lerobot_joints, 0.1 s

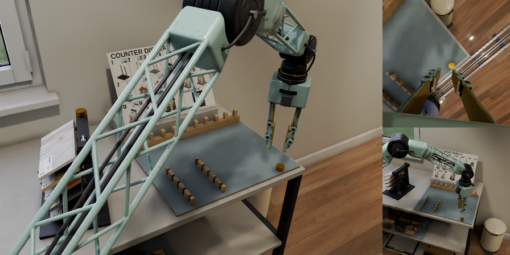R joints 67 50 69 1 62 -18, 401 -875 132, 0 2 -100, -77 -64 -2, 40. Torso joints 43. Base. Camera -311 -94 809, 73 -44 -53, -50 -86 2
{"j1.pos": 67.2, "j2.pos": 49.7, "j3.pos": 69.1, "j4.pos": 0.6, "j5.pos": 62.5, "j6.pos": -17.5, "grip.pos": 23, "t1.pos": 42.8, "forward.pos": 0.0, "left.pos": 0.0, "turn_left.pos": 0.0}

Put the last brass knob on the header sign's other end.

{"j1.pos": 67.9, "j2.pos": 51.8, "j3.pos": 68.5, "j4.pos": 0.1, "j5.pos": 59.5, "j6.pos": -22.0, "grip.pos": 23, "t1.pos": 42.9, "forward.pos": 0.0, "left.pos": 0.1, "turn_left.pos": 0.0}
